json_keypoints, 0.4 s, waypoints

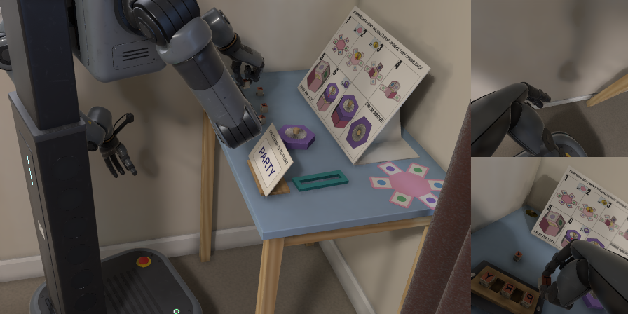R 457 51 874, 6 12 -99, 94 -35 1, 3, tips 17 32 123, 24 58 124, 6 44 64, -14 42 56. L 168 255 527, 31 -49 -81, -7 -87 50, 96, tips 17 13 122, 29 -106 123, 6 -107 125, -18 -107 121. Camera -363 -1131 1609, 46 68 -57, 85 -53 5
{"right": {"points": [449.6, 35.9, 992.8, 446.0, 54.9, 873.8, 467.8, 46.7, 874.2], "thumb": [16.5, 31.5, 123.2], "index": [24.5, 58.0, 124.5], "middle": [5.6, 44.5, 63.7], "ring": [-13.5, 42.4, 56.3]}, "left": {"points": [131.0, 314.1, 624.7, 164.3, 204.9, 555.9, 172.3, 305.3, 498.3], "thumb": [16.9, 12.6, 122.0], "index": [29.1, -106.0, 123.5], "middle": [5.6, -106.9, 124.6], "ring": [-18.0, -107.0, 121.0]}}

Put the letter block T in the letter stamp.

{"right": {"points": [446.3, 92.7, 973.0, 447.9, 114.2, 854.5, 465.0, 103.2, 854.5], "thumb": [18.9, 40.5, 121.0], "index": [23.5, 49.1, 121.3], "ring": [-13.4, 42.5, 56.2]}, "left": {"points": [131.1, 313.9, 624.6, 164.4, 204.7, 555.9, 172.5, 305.0, 498.3], "thumb": [16.8, 12.6, 122.0]}}
